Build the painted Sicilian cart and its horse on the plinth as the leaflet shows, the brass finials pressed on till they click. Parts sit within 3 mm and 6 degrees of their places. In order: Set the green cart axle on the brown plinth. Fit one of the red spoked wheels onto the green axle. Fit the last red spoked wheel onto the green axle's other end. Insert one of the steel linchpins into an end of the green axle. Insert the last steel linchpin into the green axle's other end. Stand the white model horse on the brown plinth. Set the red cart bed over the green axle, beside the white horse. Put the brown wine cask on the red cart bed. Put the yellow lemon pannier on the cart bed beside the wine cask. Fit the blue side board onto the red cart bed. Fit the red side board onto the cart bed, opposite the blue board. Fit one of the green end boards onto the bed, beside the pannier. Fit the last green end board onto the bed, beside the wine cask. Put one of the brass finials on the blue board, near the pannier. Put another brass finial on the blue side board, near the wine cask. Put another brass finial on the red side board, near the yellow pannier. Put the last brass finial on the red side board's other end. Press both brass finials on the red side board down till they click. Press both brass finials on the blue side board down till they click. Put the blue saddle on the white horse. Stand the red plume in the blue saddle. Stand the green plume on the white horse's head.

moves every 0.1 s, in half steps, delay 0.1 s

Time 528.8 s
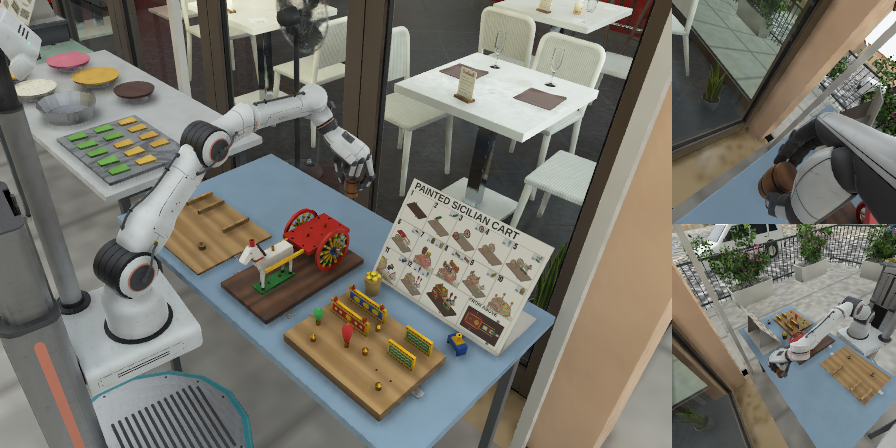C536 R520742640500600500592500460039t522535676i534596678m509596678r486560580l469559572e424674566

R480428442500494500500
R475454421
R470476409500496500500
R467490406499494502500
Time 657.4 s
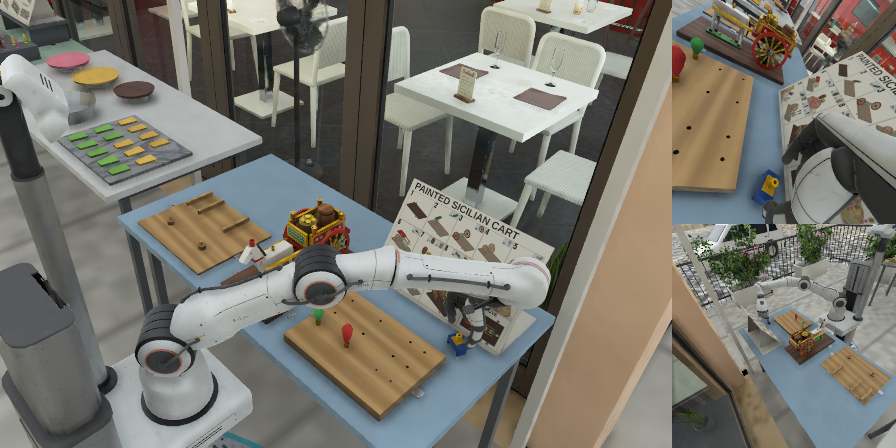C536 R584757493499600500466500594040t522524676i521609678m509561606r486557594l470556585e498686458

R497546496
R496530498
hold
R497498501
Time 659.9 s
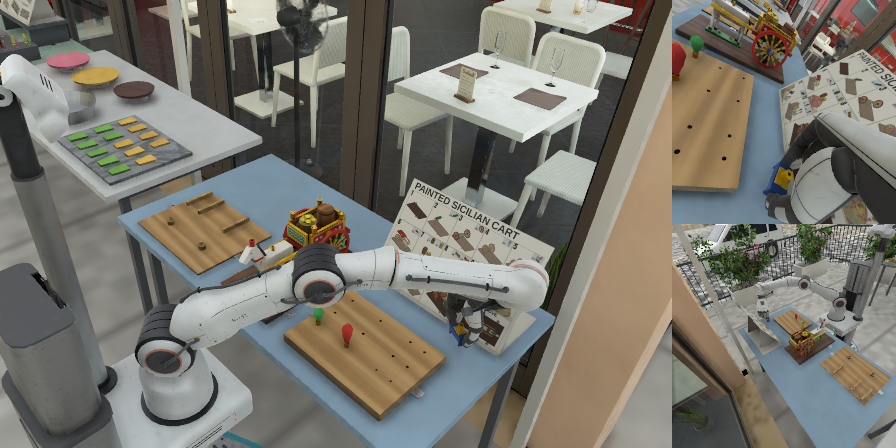C536 R584757493499600500466500594025t521534676i521599678m509562593r486558583l470558575e497685458

hold
R497470501m500502498r499502499l500501499
R497440501500498500500
R497412501499496497500
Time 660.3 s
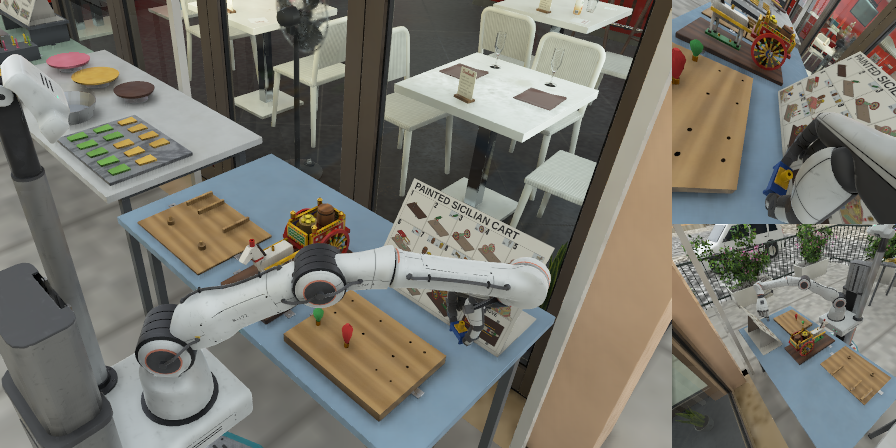C536 R584753493499600500466500594026t521534676i521599678m509564589r486559580l469559573e497685458

R495402502498496499500r500502499
R483396507499496502500
R471402512499494502500
R456428519499492502500
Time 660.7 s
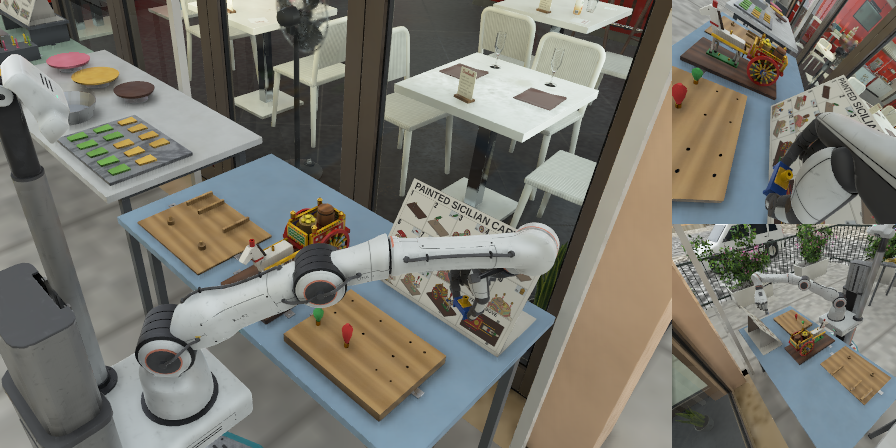C536 R582732493500600500463500593026t521534676i521599678m509564589r486561579l469559572e498685459

R440452527499492502500
R428468532499492502500
R418478535499492502500
R409490540501492503500
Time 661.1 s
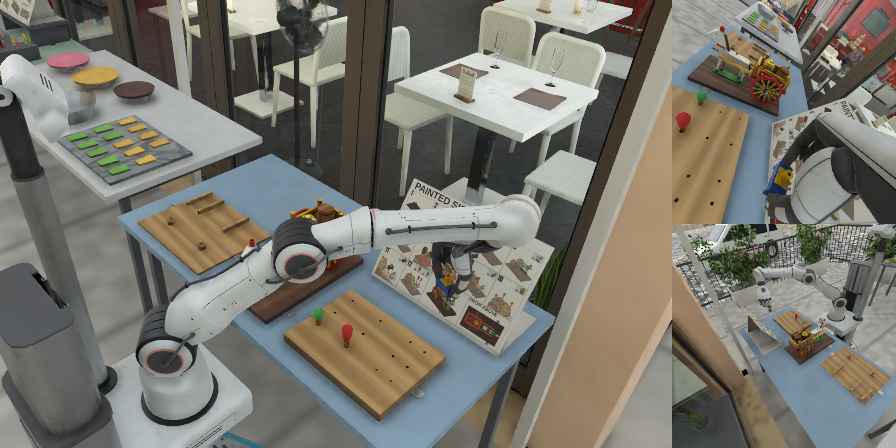C536 R570723499500600499458501591026t521534676i521599678m509564589r486561579l469559572e488672461

R405496542501492503500
R402498543501490503500
R400498544501490503500
R402496543499490502500
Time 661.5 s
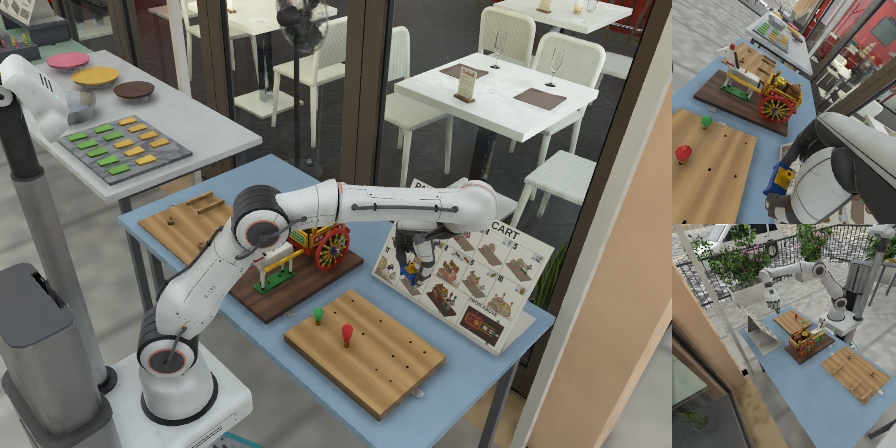C536 R549722508500600499452501588026t521534676i521599678m509564589r486561579l469559572e470656463

R400496544499490502500
R402496543501490503500
R402498543501490503500
R402498543501492503500
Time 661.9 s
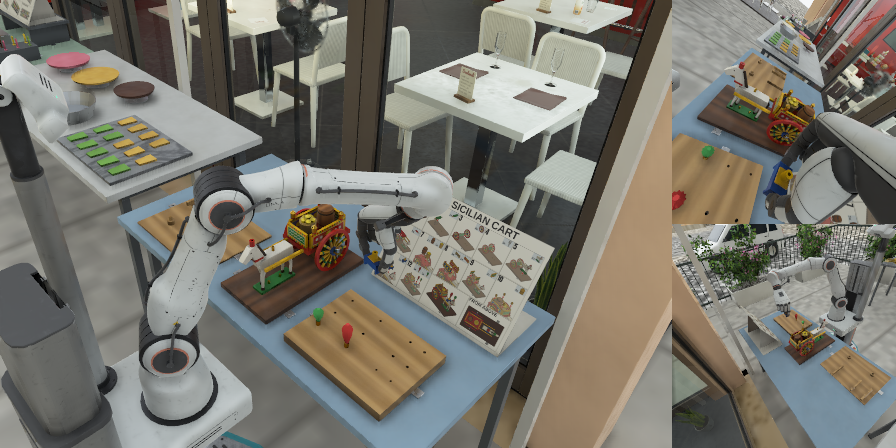C536 R528722518500600498445501584026t521534676i521599678m509564589r486561579l469559572e454647464

R403498541501492503500
R403498541503490504500
R404498544503490504500
R401498545501490503500
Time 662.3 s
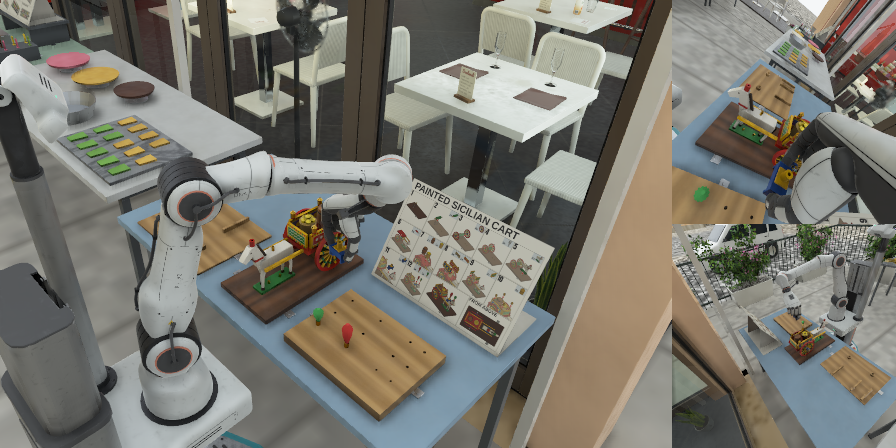C536 R507722527499600498440501580026t521534676i521599678m509564589r486561579l469559572e440643463

R401498545502490501500
R405498542502490501500
R403496541501492503500
R402498543501492503500
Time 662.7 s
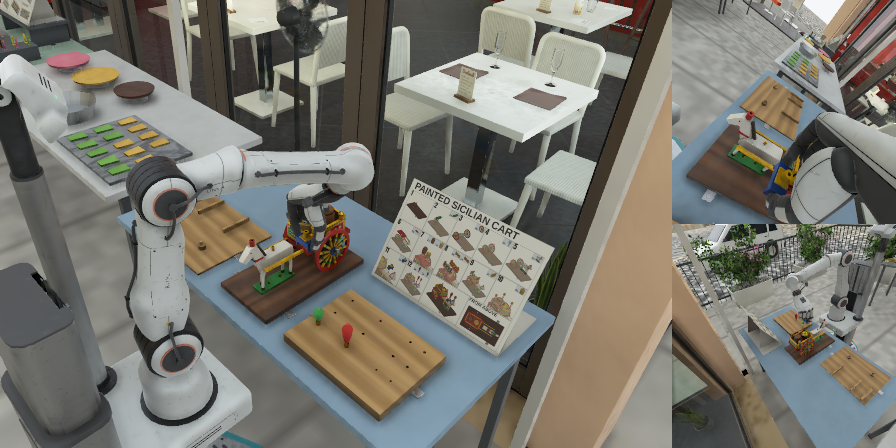C536 R485722537500600497434502575026t521534676i521599678m509564589r486561579l469559572e428641460

R407506543503490504500
R418518538503490504500
R449536523
R480546508504498502500
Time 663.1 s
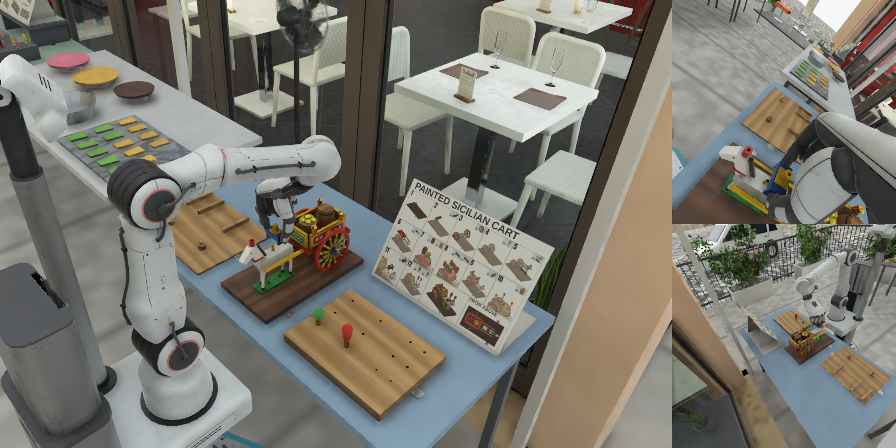C536 R466725545499600497429502570026t521534676i521599678m509564589r486561579l469559572e422640457

R497532501
hold
hold
hold
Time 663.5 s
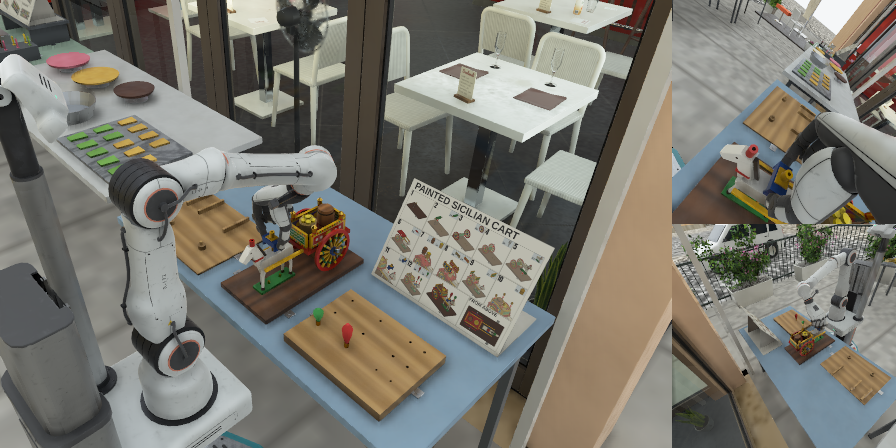C536 R465731546498600498429500570026t521534676i521599678m509564589r486561579l469559572e423640457

R501500498
hold
R502500496
R504502497
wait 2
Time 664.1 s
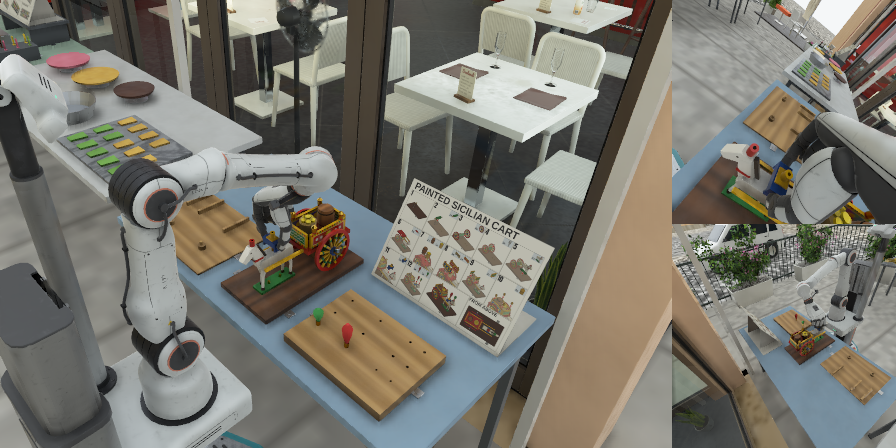C536 R466731546498600498429500570026t521534676i521599678m509564589r486561579l469559572e423640457

hold
R498500495
R498502495
R500506496
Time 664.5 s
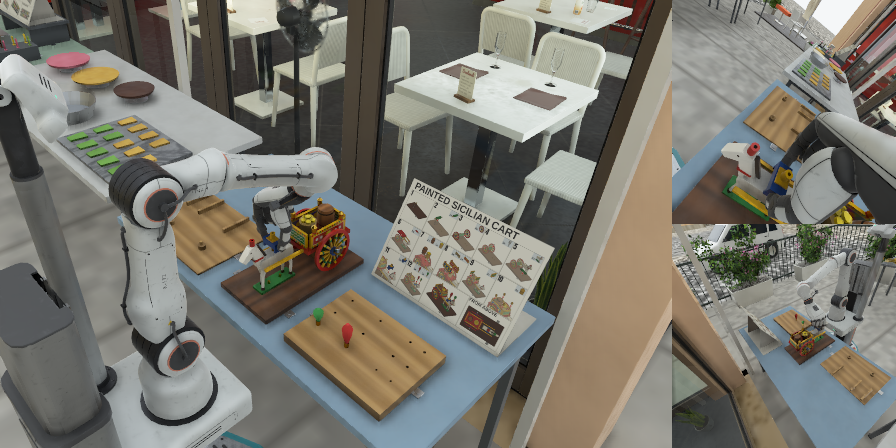C536 R466731545498600498429500570026t521534676i521599678m509564589r486561579l469559572e423640457

R499510497
R498512499
R500512500
R501516498
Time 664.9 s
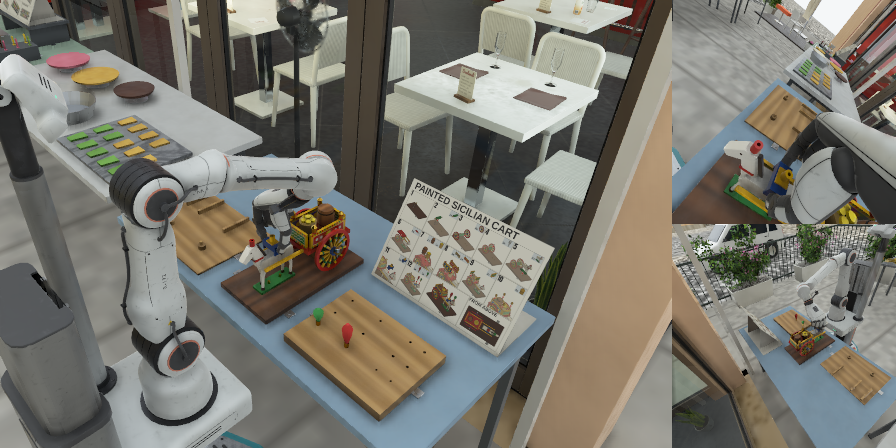C536 R466734545498600498429500570026t521534676i521599678m509564589r486561579l469559572e423640457

R501518498
R501512498
hold
hold
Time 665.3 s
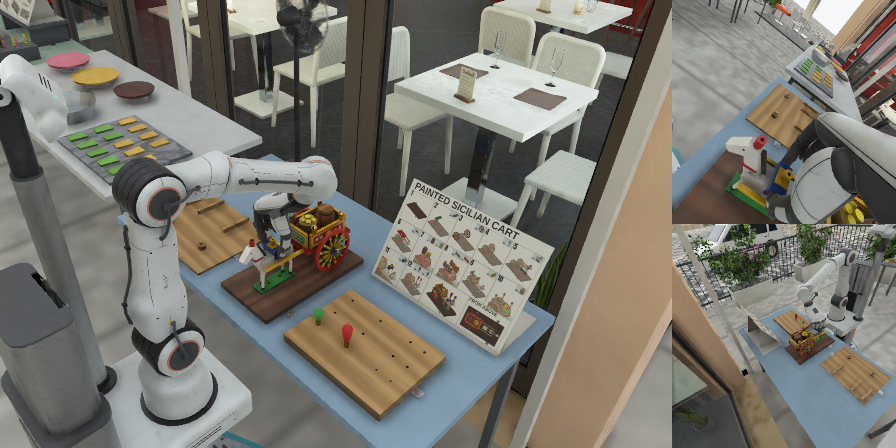C536 R466737545498600498429500570026t521534676i521599678m509564589r486561579l469559572e424640458

Rt500516496i502484496
Rt500505499i501494499
Rt500499500i500501500
Rt500499500i500501500
Rt500498500i500502500
Rt500498500i500502500
Rt500494500i500505500m500499503r500499502l500499502
Ri500505500m500499508r500500505l500500504
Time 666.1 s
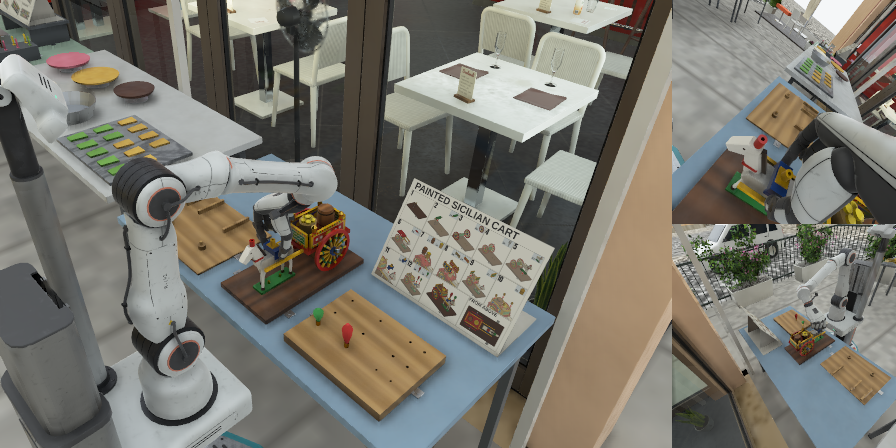C536 R466737545498600498429500570031t521531676i521603678m509564589r486561580l469559572e424640458

Ri500503500m500499508r500499506l500499505
Rm500500509r500495506l501497508
R499496497m500499508r500496506
R499478497m500499507r500499506l501499503
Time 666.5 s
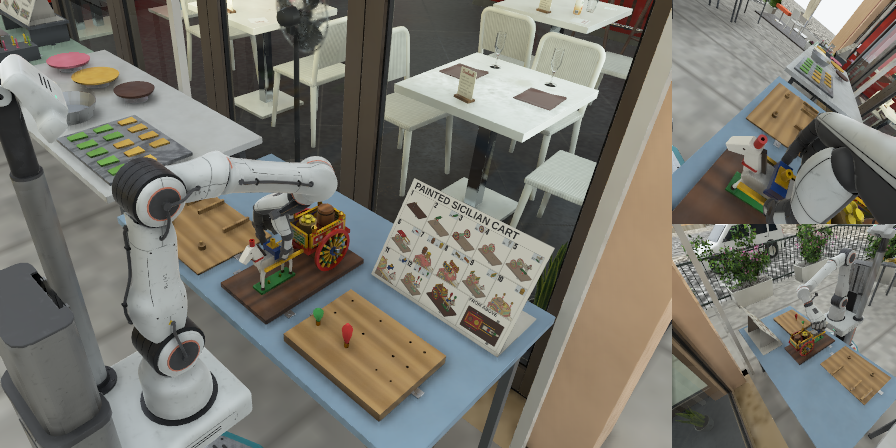C536 R466737545498600498429500570037t521526676i521607678m509563600r486557587l469557580e424640458

R500456500r500501505l501500502
R500446500r500500503l501500502
R501446498r500500502
R501442498
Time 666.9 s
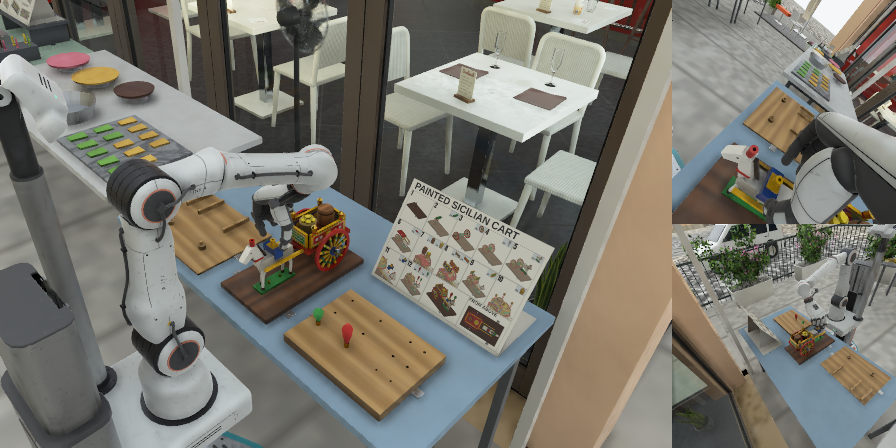C536 R466728545499600499429500570037t521526676i521607678m509562605r486557593l470556584e422640457

R500442500
R500462500
Rl500499501
hold
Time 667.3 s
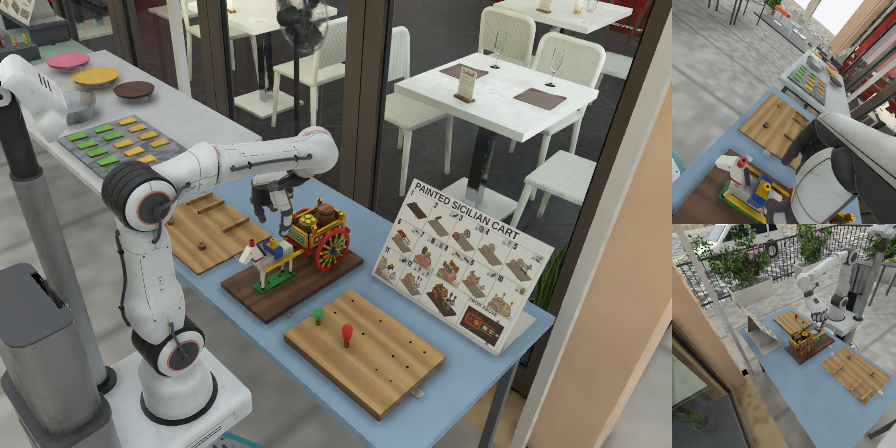C536 R466718545499600499429500570037t521526676i521607678m509562605r486557594l470556584e420640455

hold
hold
Rt500495501i500506501
Rt500483502i500517502
Rt500471501i500532500
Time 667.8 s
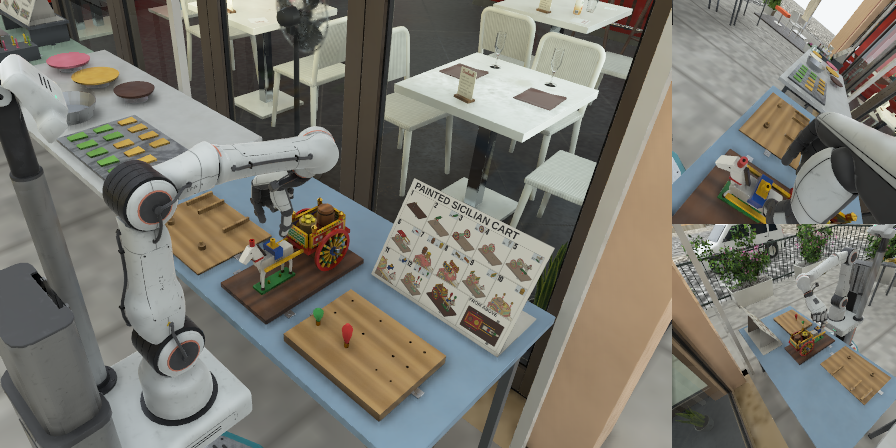C536 R466718545498600498429500570039t521525677i521609678m509562605r486557594l470555585e421640455

Rt501470499i501531498
R499498497t500477497i501521497
Rt500487498i501509498
Rt500494498i500503499
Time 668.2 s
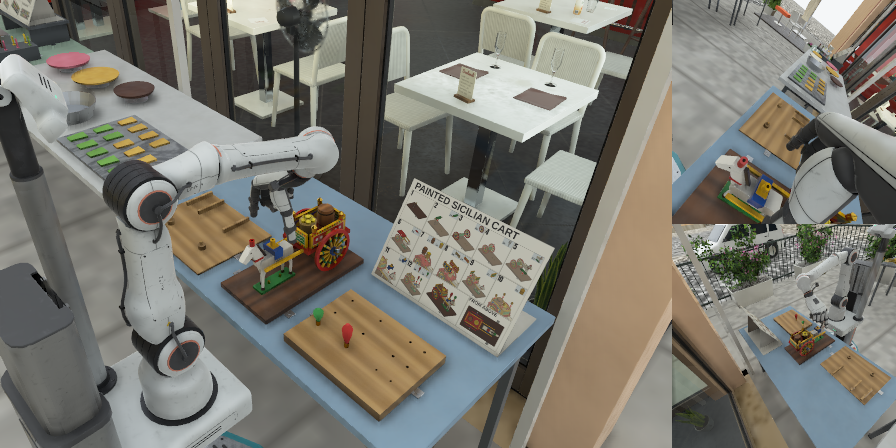C536 R466718545498600498429500570092t522491677i522646677m509562605r486557594l470555585e421640455

hold
Rt500499500
hold
hold
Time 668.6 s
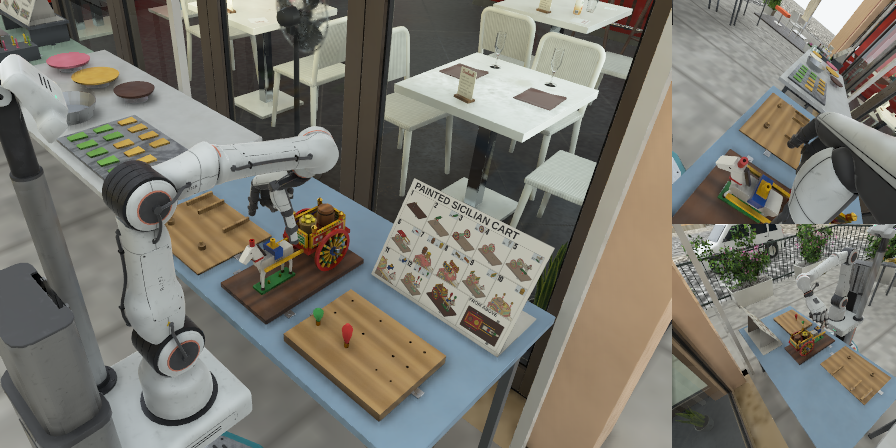C536 R466718545498600498429500570099t522485675i522649676m509562605r486557594l470555585e421640455

hold
R508500489t500507502i500498501
R518500478500502500500t500513501i500492502
R526498468500504500500t500515501i500488502
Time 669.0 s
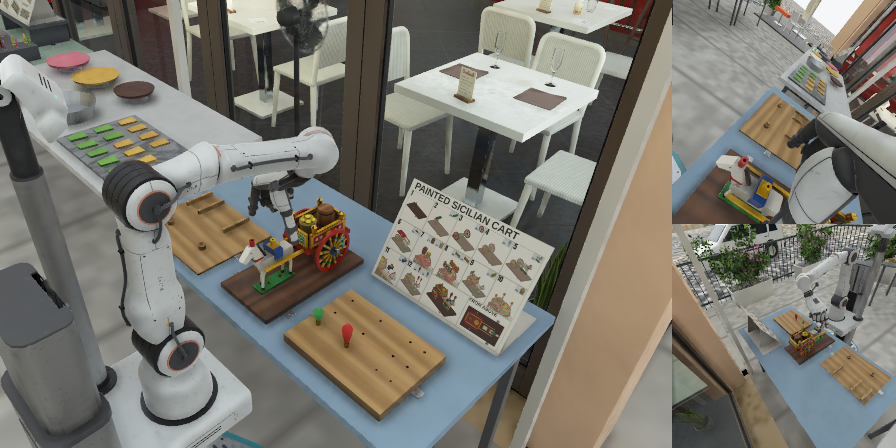C536 R466718544498600498429500570098t521486676i522648676m509562605r486557594l470555585e421640455

R529498463500504500500t500511500i500490500
R531500462498504499500t500510500i500495498
R532502461498506499500t500512500
R531504462t500512500i500494499
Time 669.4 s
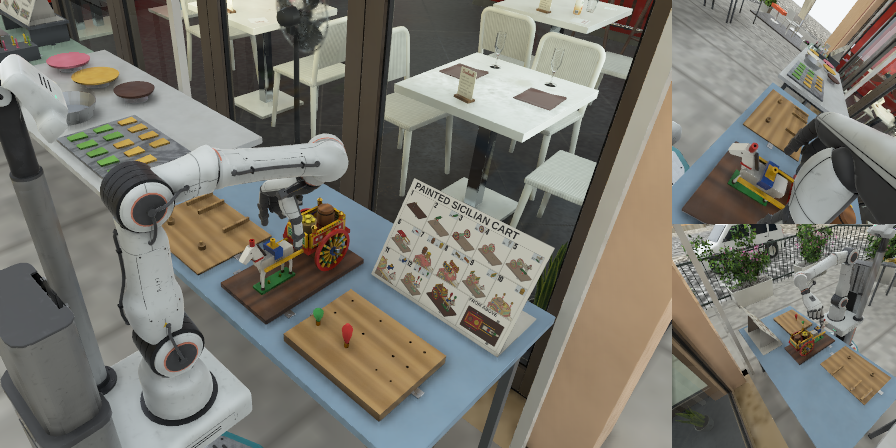C536 R473718537499600499431500572072t522503677i522631679m509562605r486557594l470555585e420640454

R532506461498504499500t500511500i500489500
R531508462498506499500t500509499i499487500
R531508462498506499500t500509494i500488499
R531508462498504499500t500509488i500488491
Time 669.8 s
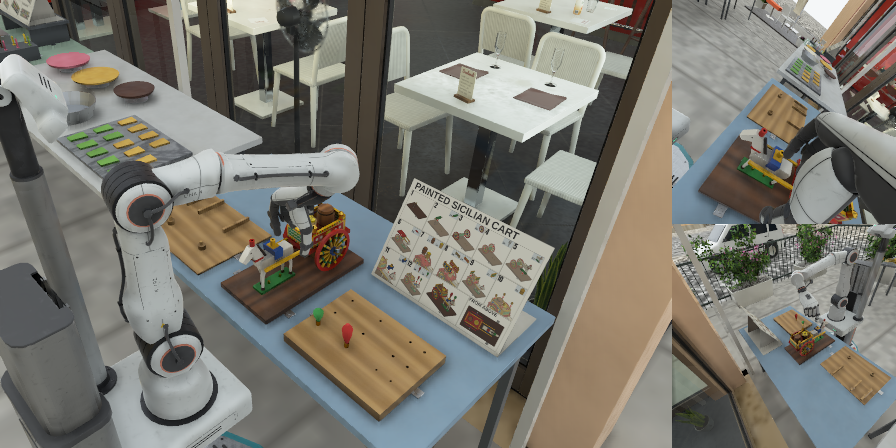C536 R480720529498600499434500575052t522518677i522620678m509562605r486557594l470555585e419640454

R531510462498504499500t500508486i501488484
R531512462498506499500t500503491i502488481
R531512462498506499500t502505489i502490488
R530510461498504499500t502508493i501497495
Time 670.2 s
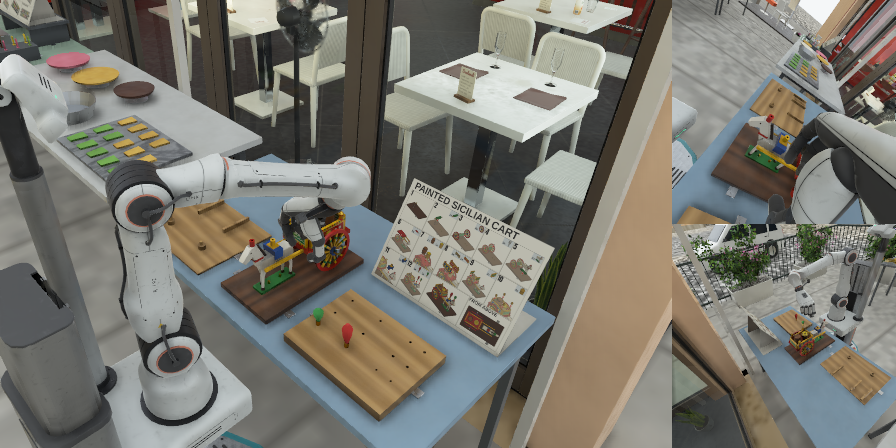C536 R487722521499600499437500578032t522529662i523602661m509562605r486557594l470555585e421640455

R530510461498504499500t501505495i500497499
R531510462498506499500
R530510464498506499500
R530510464498506499500t500501500
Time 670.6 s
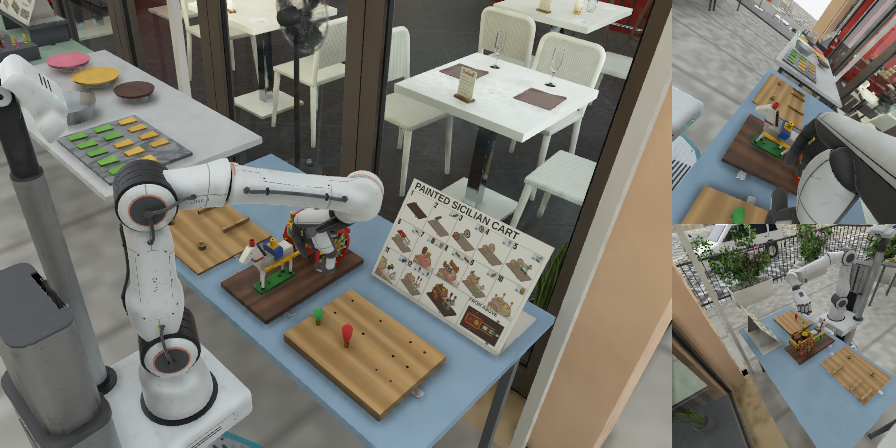C536 R494724513499600499440500580023t524535655i524597656m509562605r486557594l470555585e423640456

R530512464498504499500
R531514462498504499500t500502500
R529516463498504499500
R528518465500504500500
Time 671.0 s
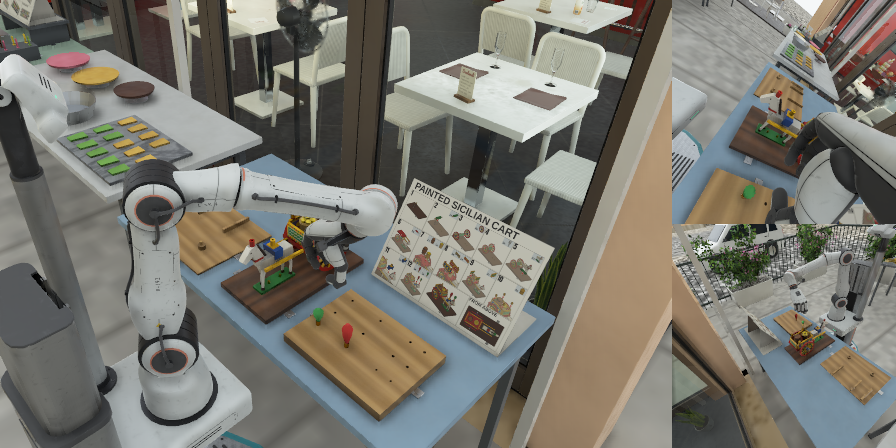C536 R501727505499600499444500583022t523536655i524596656m509562605r486557594l470555585e427640456

R528522465500504500500
R527526467499504497500
R526526468499504497500
R525528470498504499500
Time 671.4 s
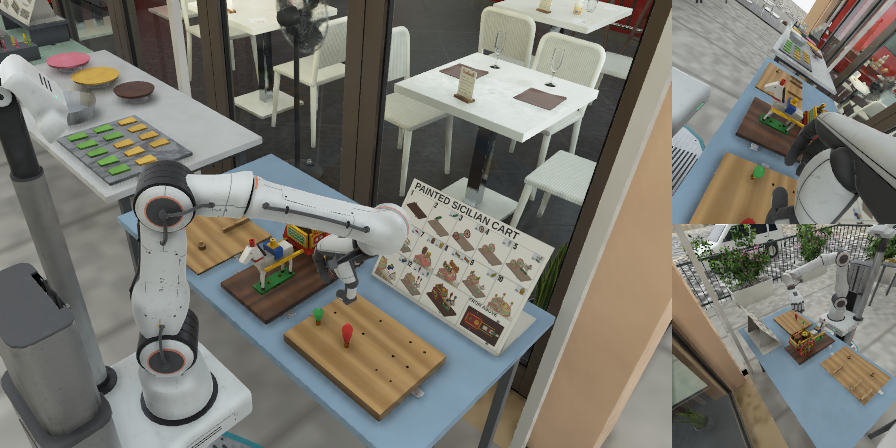C536 R507732497499600500446499584021t523536655i524596656m509562605r486557594l470555585e431641457

R525530470498504499500
R524532472498504499500
R522530471
R519526476499502497500
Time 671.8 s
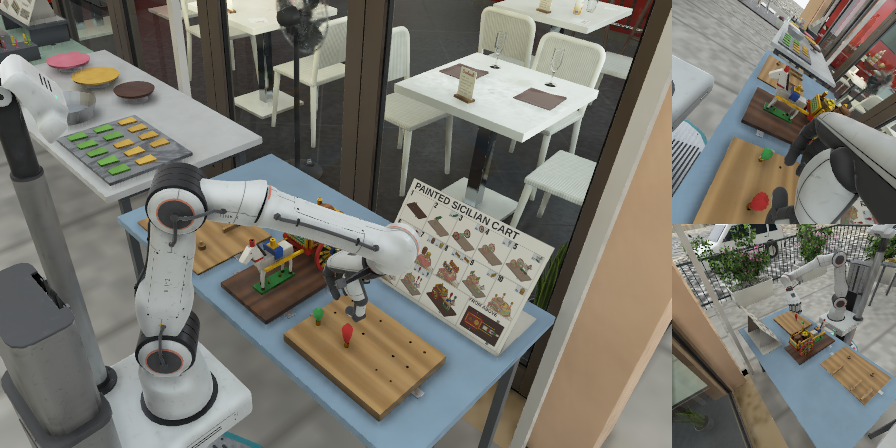C536 R512739491498600500449500586021t523536655i524596656m509562605r486557594l470555585e437642456

R514520482
R505510491
hold
hold
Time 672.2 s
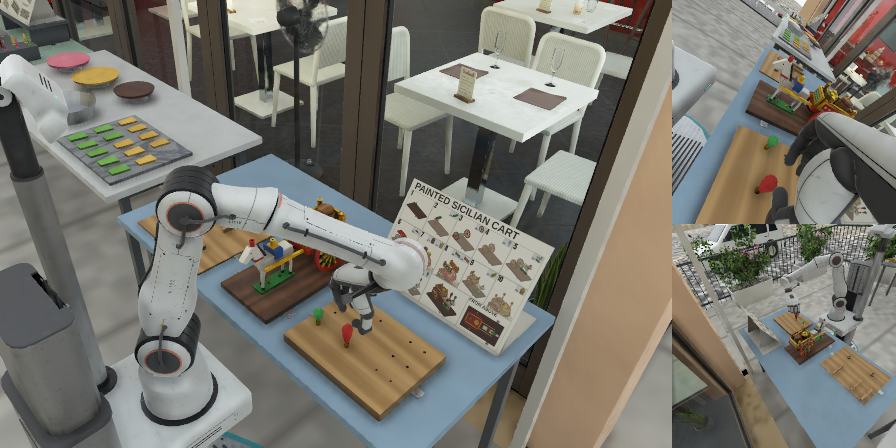C536 R516743487499600500450500587021t523536655i524596656m509562605r486557594l470555585e441643456

hold
hold
hold
R497498501
hold
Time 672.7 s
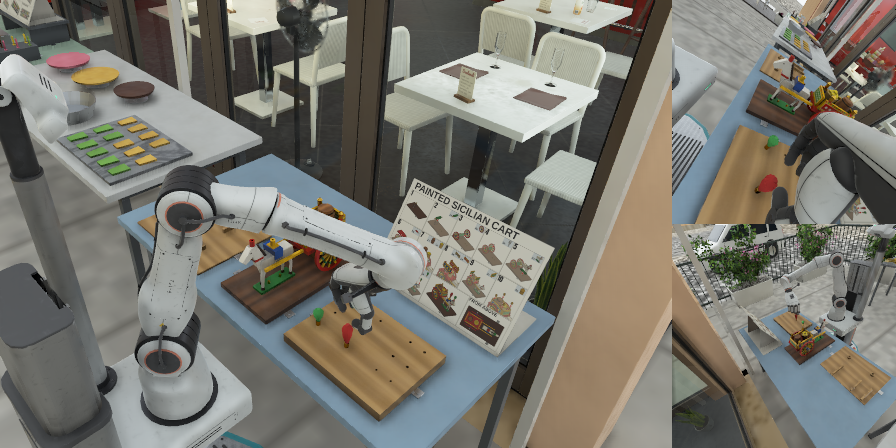C536 R516743487500600499450500587021t523536655i524596656m509562605r486557594l470555585e441643456

hold
hold
R499524497
R499546497502502501500
R498552499
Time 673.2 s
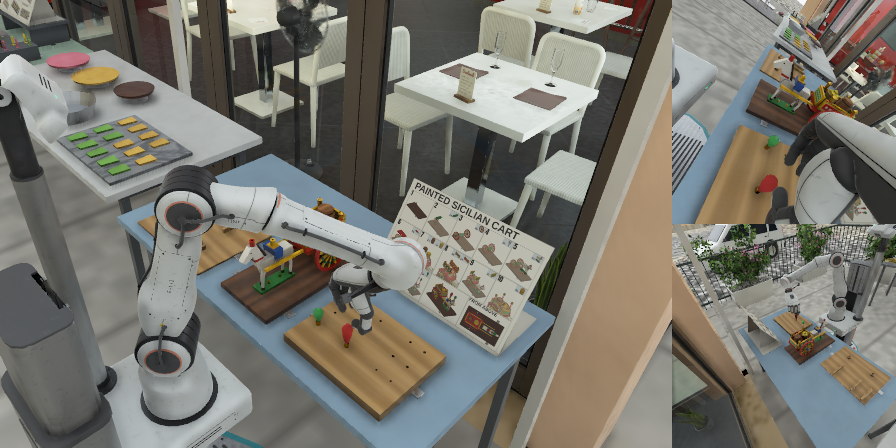C536 R516745487500600499450501586021t523536655i524596656m509562605r486557594l470555585e441643456

R498542499500500500500
R498522499
hold
hold
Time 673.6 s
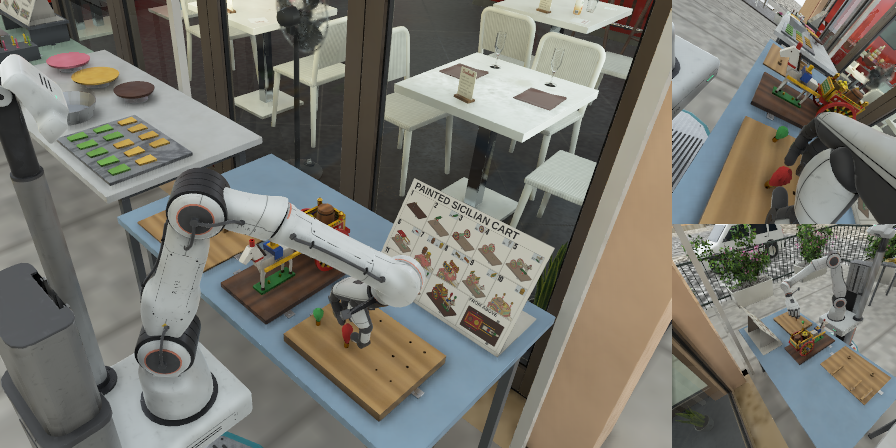C536 R515754487499600499450500587021t523536655i524596656m509562605r486557594l470555585e445644456

hold
Rt500502500i500497500
Rt501505500i501495500
hold
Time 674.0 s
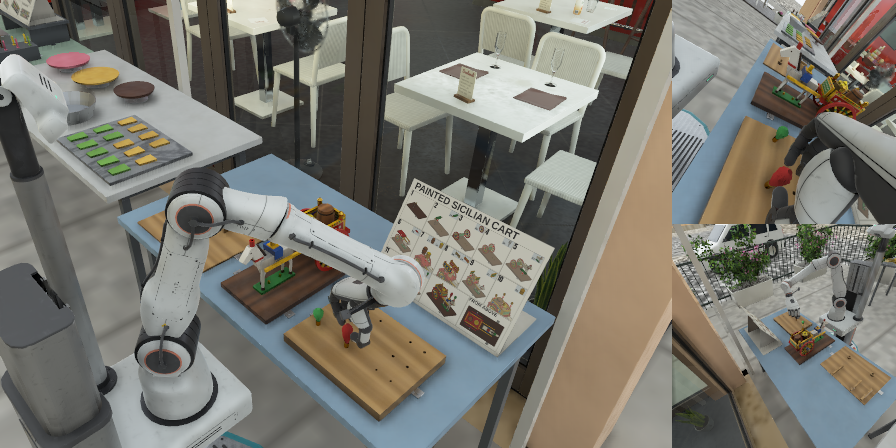C536 R515754487499600499450500587019t524537655i524595656m509562605r486557594l470555585e445644456

Ri501495500
Rt500502499i500495500
Ri500495500
Rt500503500i500495500
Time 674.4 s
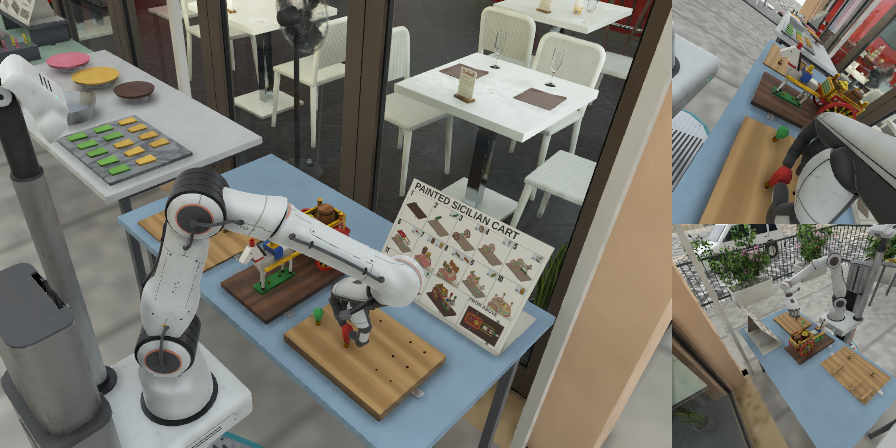C536 R515754487499600499450500587012t524542654i525588656m509562605r486557594l470555585e445644456

Rt500503500i500495500
Rt501500500i500499500
Rt501503498i501496497m500500498r500500498l501501498
Rt501507497i502493496m500500495r500500496l501501496
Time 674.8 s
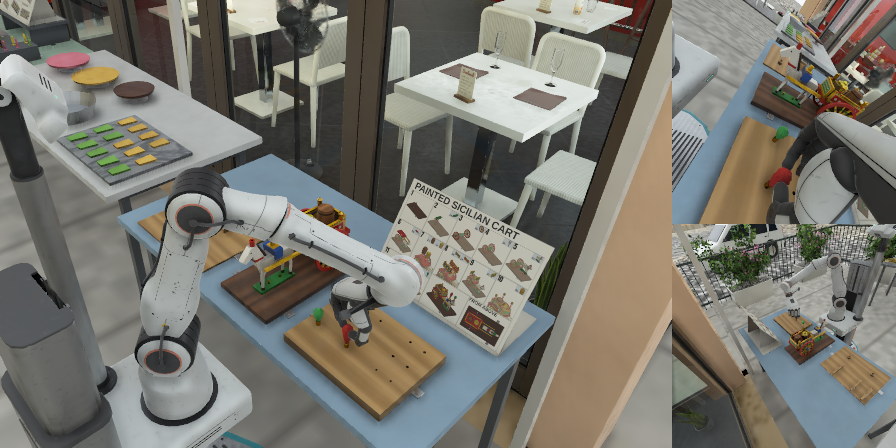C536 R515754487499600499450500587010t525543655i525586657m509562605r486557594l470555585e445644456

Rt500508497i501493496r500500496
Rt500509497i501492497m500500495r500500496l501501496
R498484499m500500496r500500496l501501496
R500468500m500500496r500500496
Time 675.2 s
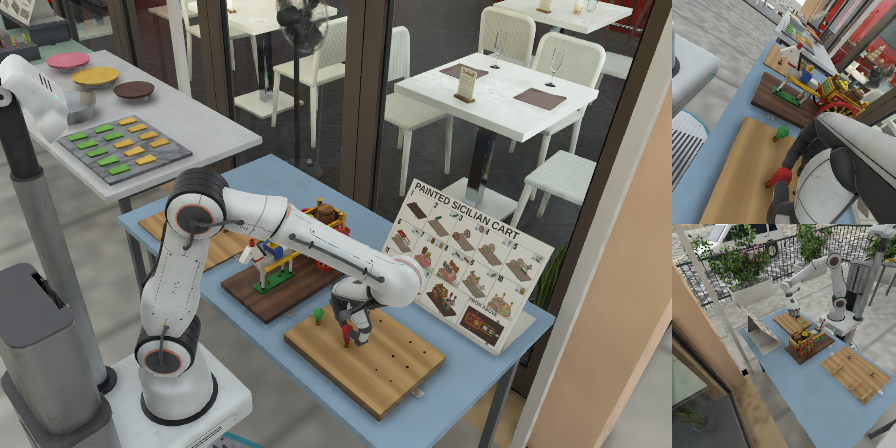C536 R515754487499600499450500587008t524544654i525585656m509562599r486557589l470557580e445644456

R499462502t501509497m500500496r499501496l500501497
R499464502m500500496r499501496l500501497
R498478499m500500496r500501496l500501497
Rm500501496r500501496l500501497
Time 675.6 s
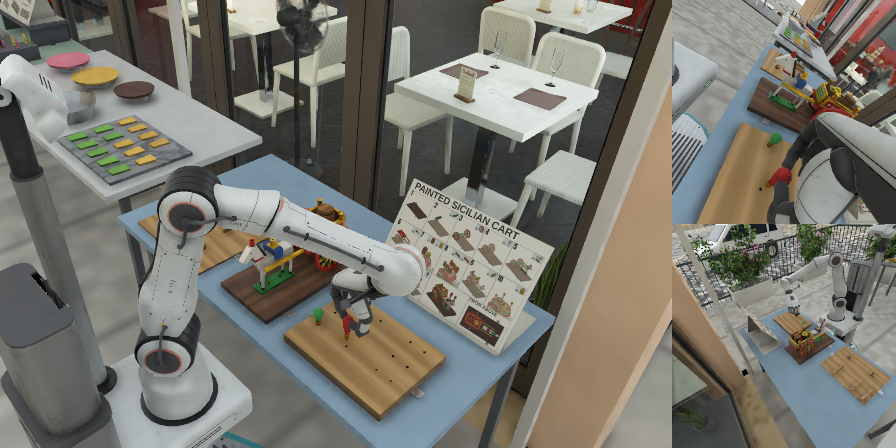C536 R515746487499600500450500587008t524544654i525585656m509562593r486558583l470558575e442643456

hold
Rm500502498r499502498l500501498
R499496502
R488482514500502500500
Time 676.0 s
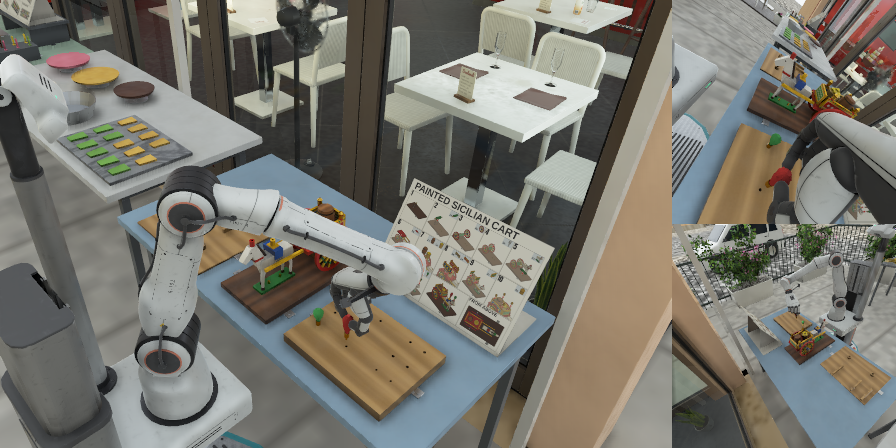C536 R515746487499600499450500587009t524544654i525585656m509564590r486560580l469559572e441643456

R476466528498504499500
R464450542498506499500
R457438552497508501500
R450436560497508501500
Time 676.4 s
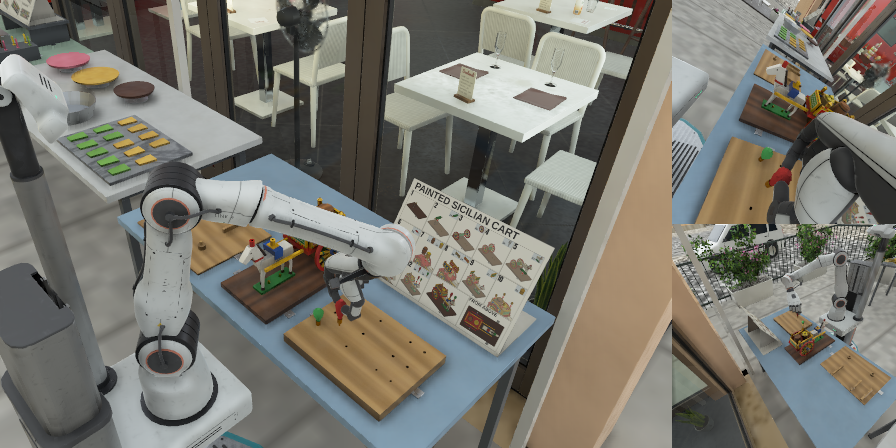C536 R510738494499600498453501589009t524544654i525585656m509564589r486560580l469559572e434641456

R448442563500508500500
R447450562500510500500
R446454564499510502500
R444456567499508502500
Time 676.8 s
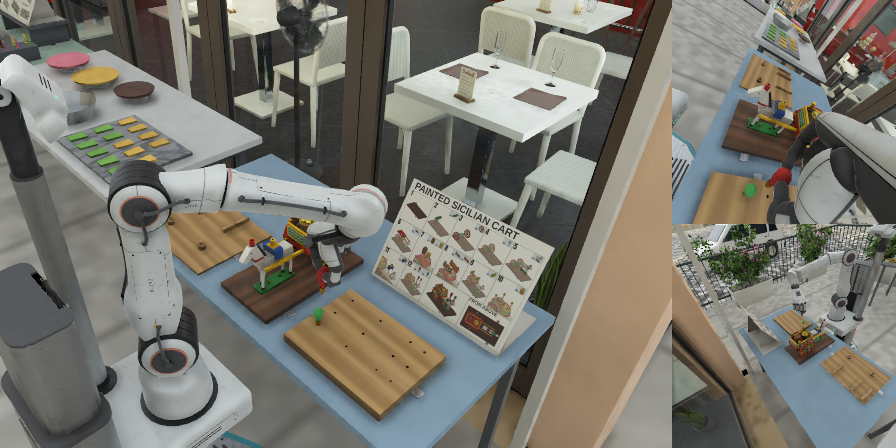C536 R498726507500600496460504591009t524544654i525585656m509564589r486560580l469559572e421640455

R445456570500508500500
R444458567500510500500
R444458567500510500500
R443462569502510501500
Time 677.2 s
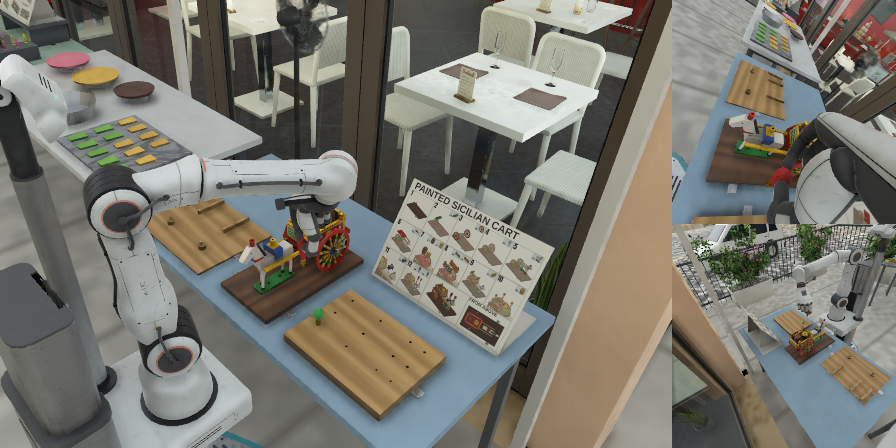C536 R486717522499600493466507594009t524544654i525585656m509564589r486560580l469559572e412641451

R443470569502508501500
R442488571502508501500
R442504571502506501500
R450512560503504499500
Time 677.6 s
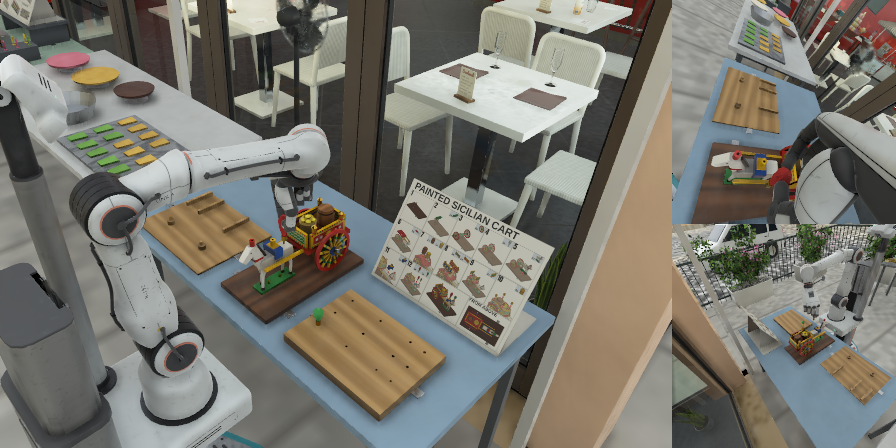C536 R473712538499600491472508596009t524544654i525585656m509564589r486560580l469559572e410641446

R462514546503504499500
R481508524
hold
R501500498
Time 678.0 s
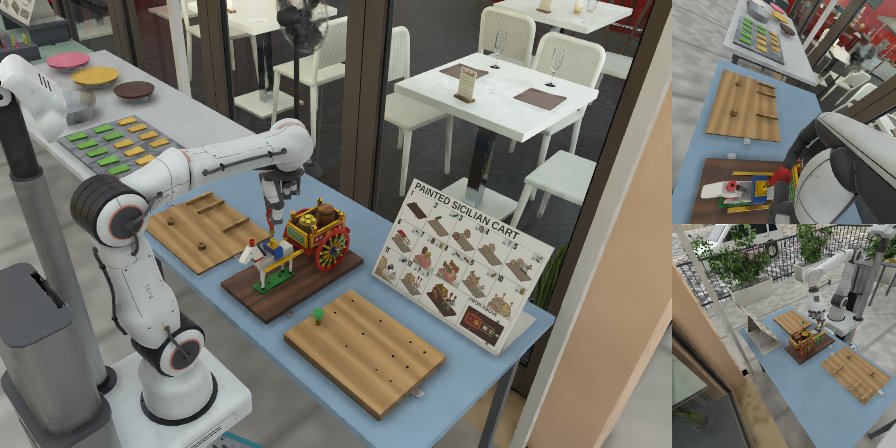C536 R466714546499600491474509596009t524544654i525585656m509564589r486560580l469559572e411641445

hold
R501500498502500501500
hold
hold
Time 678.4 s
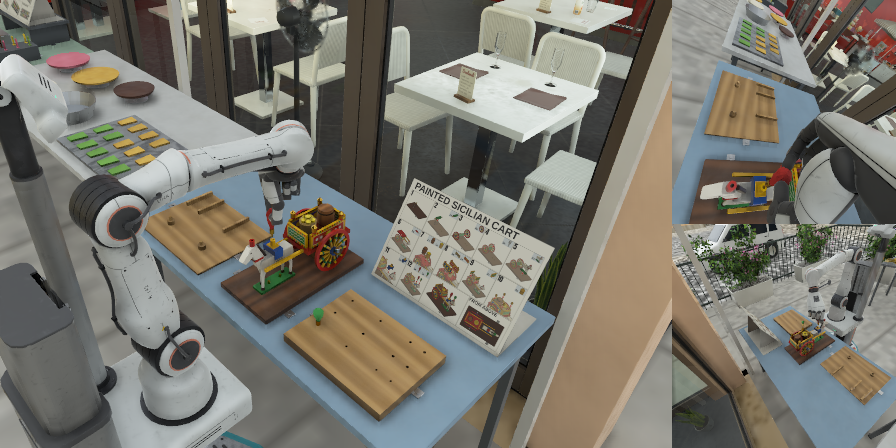C536 R466714546499600492474507596009t524544654i525585656m509564589r486560580l469559572e411641445

R503504499501500498500
R503508499
R500510500
R500510500
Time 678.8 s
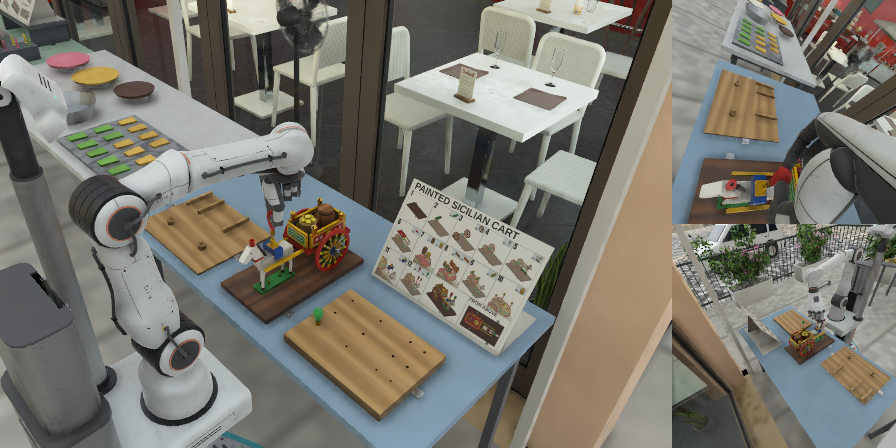C536 R467716546499600492474507596009t524544654i525585656m509564589r486560580l469559572e411641445

R501512498
R499514497
R499518497
R501514498
